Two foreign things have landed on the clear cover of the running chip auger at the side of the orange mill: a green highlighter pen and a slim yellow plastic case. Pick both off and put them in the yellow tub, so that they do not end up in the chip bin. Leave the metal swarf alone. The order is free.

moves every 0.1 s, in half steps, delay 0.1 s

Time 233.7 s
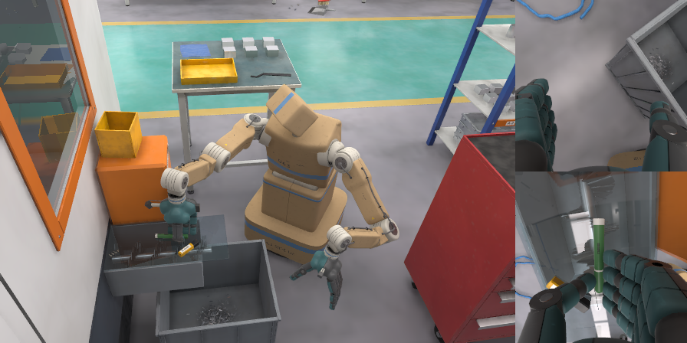C541 R437792497498600497499503600007t500480679i543513683m514513683r486513683l457513683e466757571 L572857483477595479412489546156t500597680i543407683m514407683r486407683l457407683e650829538

R503474497496478518500m500499500r500499500
R504472495497474521500t500503499m500499500r500499500
R502474495499474522500t500500502i500498501m500498501r500498501l500498501
R502482501500484515500
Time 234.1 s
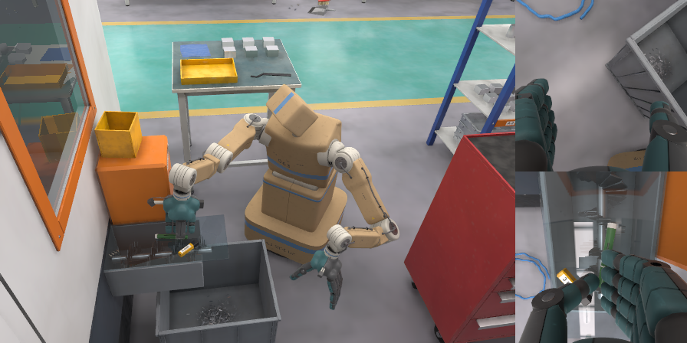C541 R437787495486599495483503599002t500484678i543511682m514511682r486511682l457511682e469758570 L572857483477595479412489547156t500597680i543407683m514407683r486407683l457407683e650829538

Rt500500502i500497501m500497501r500497501l500497501
Rt500502501
Rt500503501
R501496507t500504500 L501496503
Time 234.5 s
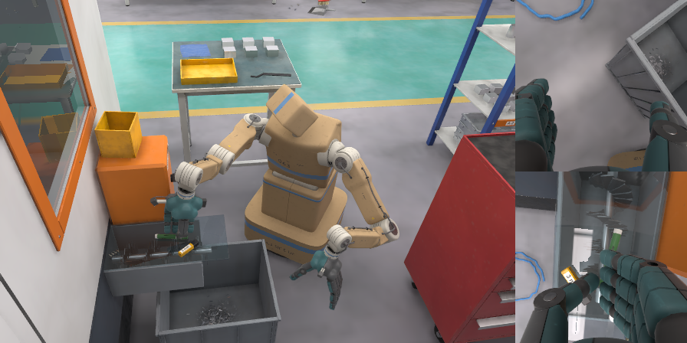C541 R437785494480598494476501597000t500483680i543508683m514508683r486508683l457508683e470759569 L572857483477595479412489547156t500597680i543407683m514407683r486407683l457407683e650829538

Rt500504500
Rt500501500
Rt500503498i500498499m500498499r500498499l500498499
Rt500506497i500497499m500497499r500497499l500497499
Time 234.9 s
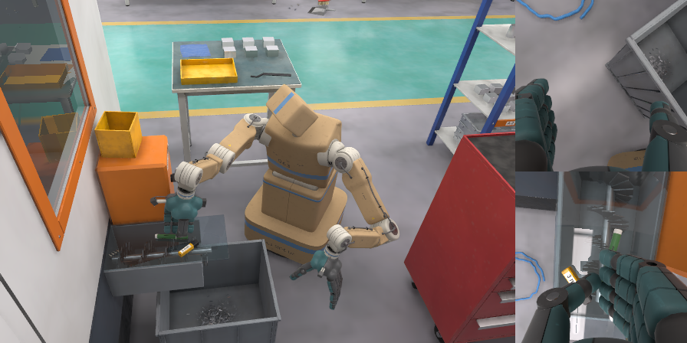C541 R437785494480598494476501597000t500487680i543507683m514507683r486507683l457507683e470758569 L572857483477595479412489546156t500597680i543407683m514407683r486407683l457407683e650829539

R502500510t500507497i500496499m500496499r500496499l500496499
Rt500504498i500498499m500498499r500498499l500498499
Rt500500501i500501500m500501500r500501500l500501500
Ri500501500m500501500r500501500l500501500
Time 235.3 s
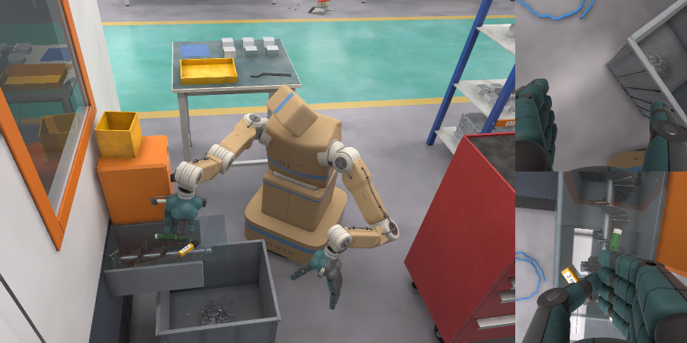C541 R437785494480598494476502597000t500488679i543506683m514506683r486506683l457506683e470759569 L572857483477595479412489547156t500597680i543407683m514407683r486407683l457407683e650829539

hold
Ri500499500m500499500r500499500l500499500
Rt500501499
hold
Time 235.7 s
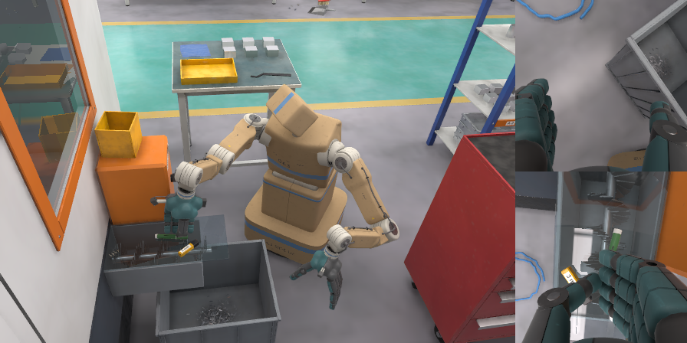C541 R437785494480598494477502597000t500488680i543507683m514507683r486507683l457507683e470758569 L572857483477595479412489547156t500597680i543407683m514407683r486407683l457407683e650829539

hold
hold
Rt500501500
hold
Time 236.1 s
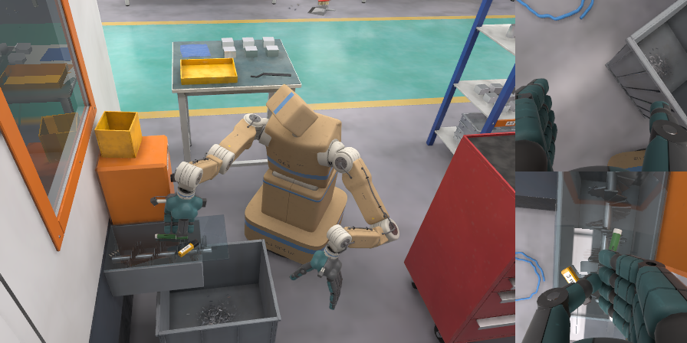C541 R437785494480598494477502597000t500488679i543507683m514507683r486507683l457507683e470758569 L572857483477595479412489547156t500597680i543407683m514407683r486407683l457407683e650829539

hold
hold
hold
hold
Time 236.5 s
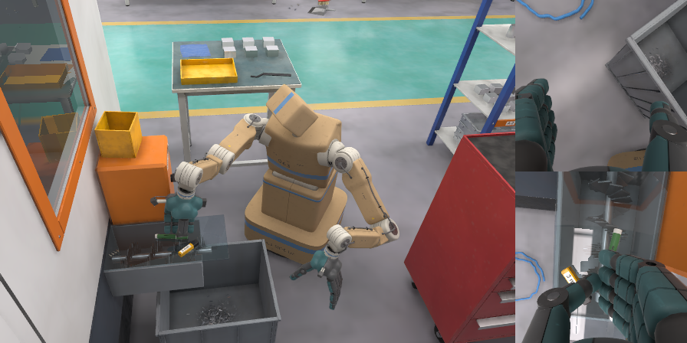C541 R437785494480598494477502597000t500488680i543507683m514507683r486507683l457506683e470758569 L572857483477595479412489547156t500597680i543407683m514407683r486407683l457407683e650829539

hold
hold
hold
hold
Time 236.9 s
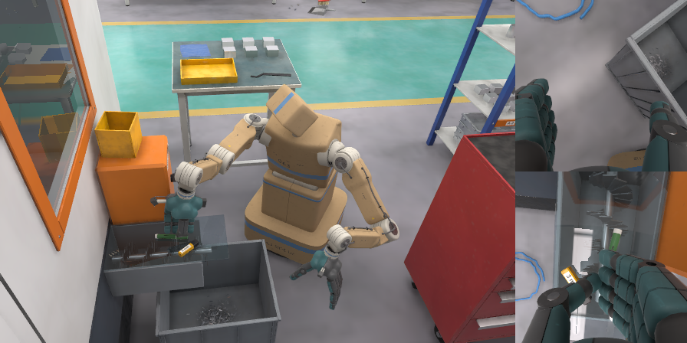C541 R437785494480598494477502597000t500488680i543507683m514507683r486507683l457507683e470758569 L572857483477595479412489547156t500597680i543407683m514407683r486407683l457407683e650829539

hold
hold
R501498507
hold
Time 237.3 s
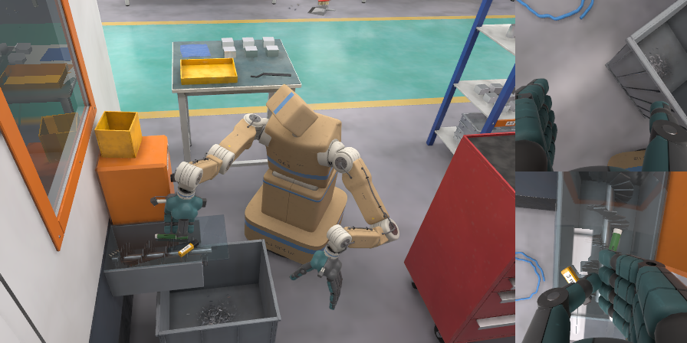C541 R437785494480598494477501597000t500488680i543507683m514507683r486507683l457507683e470758569 L572857483477595479412489547156t500597680i543407683m514407683r486407683l457407683e650829539

hold
hold
hold
hold
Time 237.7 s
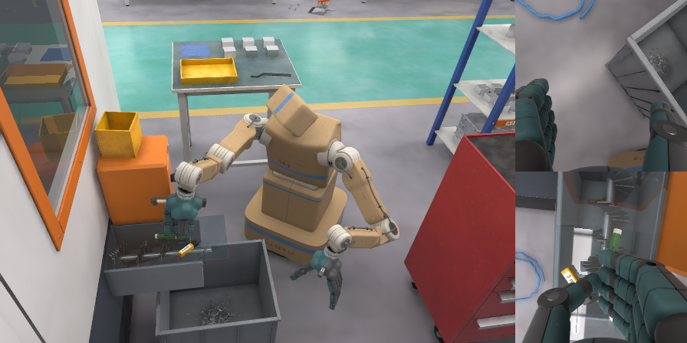C541 R437785494480598494477501597000t500488680i543507683m514507683r486507683l457507683e470758569 L572857483477595479412489547156t500597680i543407683m514407683r486407683l457407683e650829539

hold
hold
hold
hold
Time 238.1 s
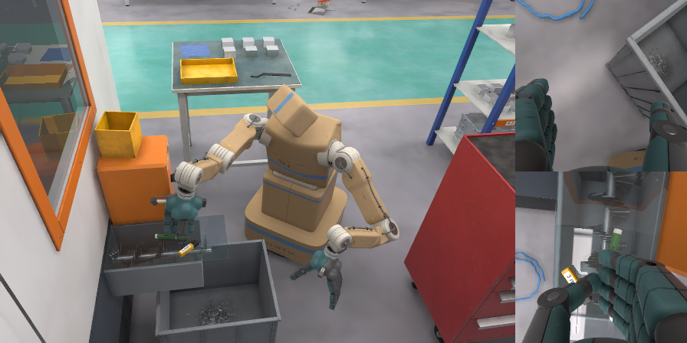C541 R437785494480598494477501597000t500488680i543507683m514507683r486507683l457507683e470758569 L572857483477595479412489547156t500597680i543407683m514407683r486407683l457407683e650829539

hold
hold
hold
hold
